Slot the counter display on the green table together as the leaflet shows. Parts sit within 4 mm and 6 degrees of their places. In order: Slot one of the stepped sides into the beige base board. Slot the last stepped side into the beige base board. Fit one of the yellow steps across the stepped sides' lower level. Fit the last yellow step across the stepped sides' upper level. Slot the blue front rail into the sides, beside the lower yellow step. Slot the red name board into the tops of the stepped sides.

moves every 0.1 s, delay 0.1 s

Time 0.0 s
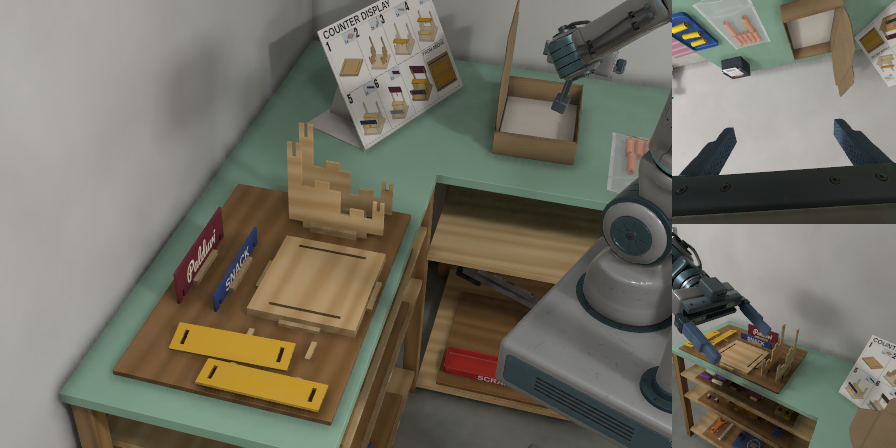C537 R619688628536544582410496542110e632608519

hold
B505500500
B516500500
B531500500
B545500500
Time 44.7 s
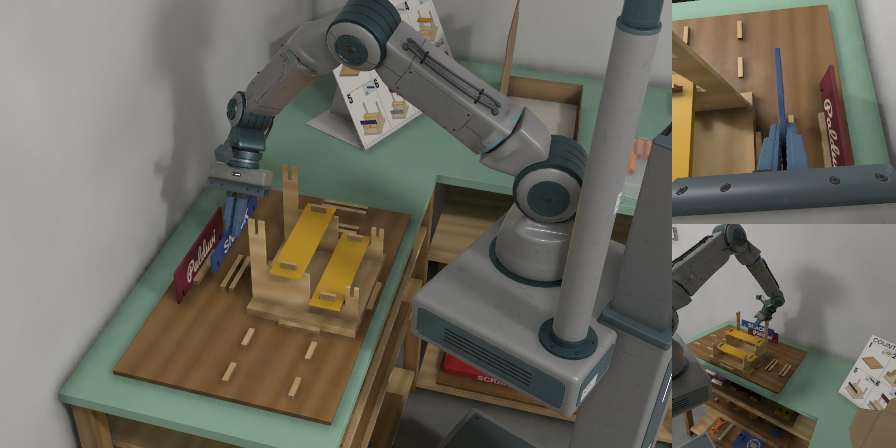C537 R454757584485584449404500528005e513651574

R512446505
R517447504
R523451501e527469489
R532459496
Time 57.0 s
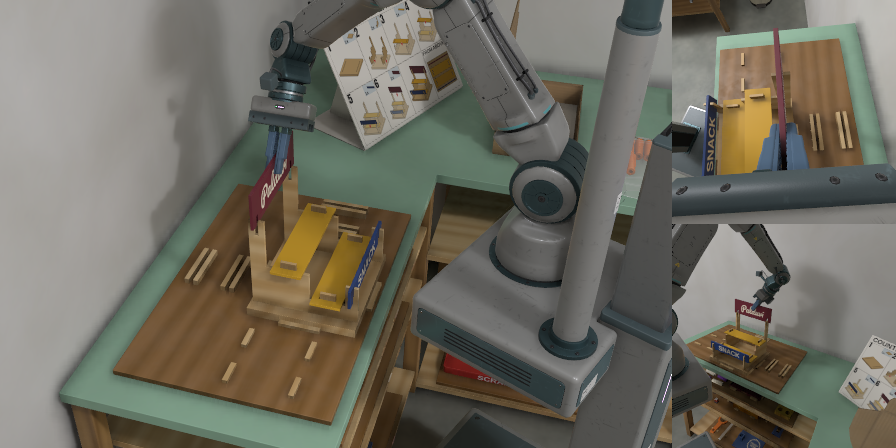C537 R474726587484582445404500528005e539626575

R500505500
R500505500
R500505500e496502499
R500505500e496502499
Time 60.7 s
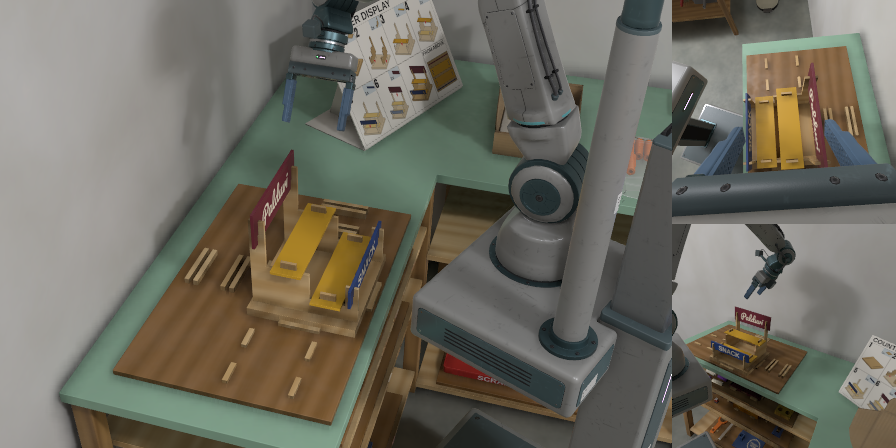C537 R492703590484582446404500528090e559615569

hold
hold
hold
hold
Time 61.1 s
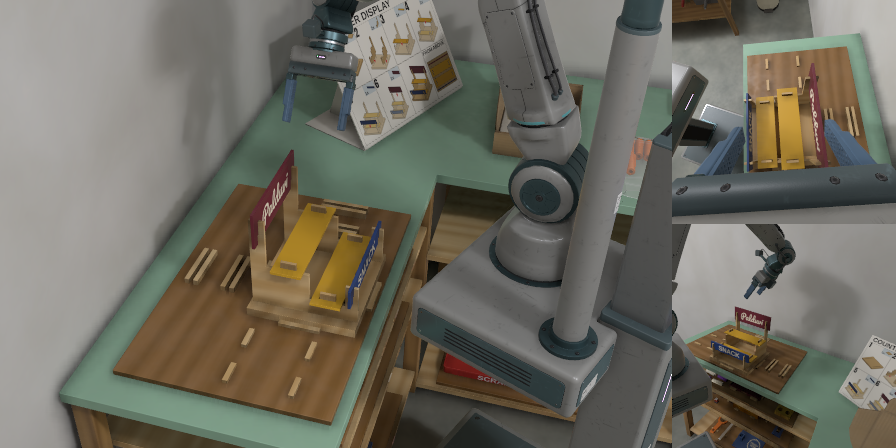C537 R492703590484582445404500528090e559615569

hold
hold
hold
hold
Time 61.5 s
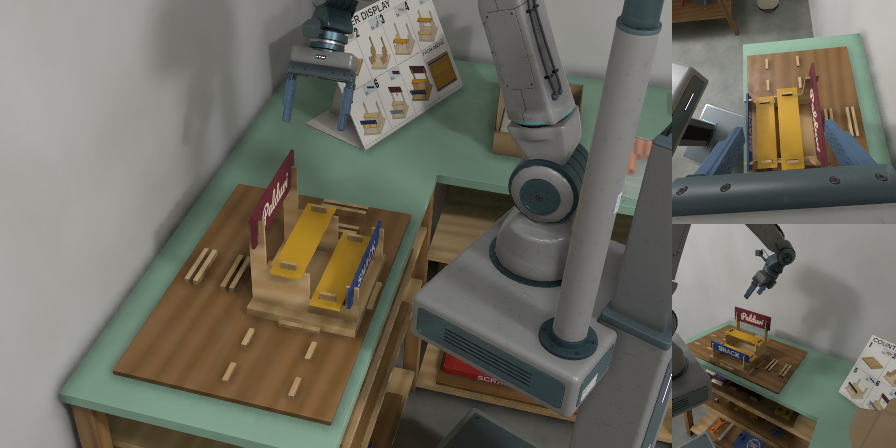C537 R492703590484582445404500528090e559615569

hold
hold
hold
hold
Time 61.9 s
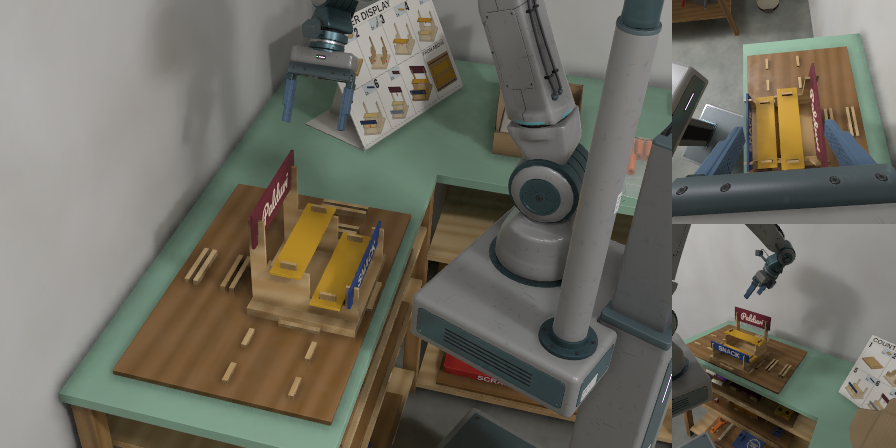C537 R492703590484582445404500528090e559615569

done
